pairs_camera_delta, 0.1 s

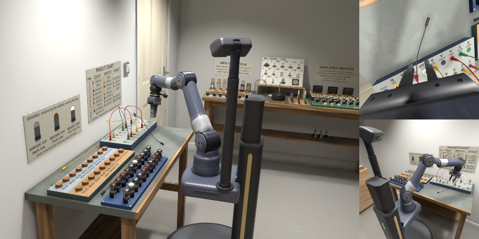R -170 -25 2177, -9 99 6, -32 3 -95, 30. Base. Camera 767, 3 -96 -29

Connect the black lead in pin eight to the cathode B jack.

position x=+13 y=+23 z=-20 rotation rx=-3.0 ry=+7.0 rz=-6.0 | base forward=+0 left=+0 turn_left=+0.0
